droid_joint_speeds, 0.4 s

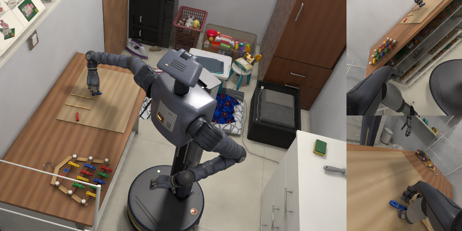R joints -41 51 52 55 95 -98 -126, 116 -664 43, 1 0 -100, 45 89 0, 24, tips 15 27 125, 21 66 125, 4 66 125, -12 48 116, -21 39 60. L joints -45 10 -2 140 35 -71 -55, 199 137 35, 0 0 -100, -50 86 0, 96, tips 15 12 123, 21 -106 124, 4 -106 125, -13 -107 122, -28 -104 102. Torso joints 732. Base. Camera 870 747 1622, -49 -46 -74, -77 63 11

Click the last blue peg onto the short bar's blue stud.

[0.14, 0.03, -0.17, -0.17, -0.05, 0.01, -0.21, 0.75, 0.000, 0.000, 0.000, 0.000, 0.000, 0.000, 0.000, 0.000, 0.000, 0.000, 0.000, 0.000, 0.000, 0.000, 0.000, 0.00, 0.00, 0.00, 0.00, 0.00, 0.00, 0.00, 0.00, 0.000, 0.000, 0.000, 0.000, 0.000, 0.000, 0.000, 0.000, 0.000, 0.000, 0.000, 0.000, 0.000, 0.000, 0.000, 0.000, 0.000, 0.000, 0.000]
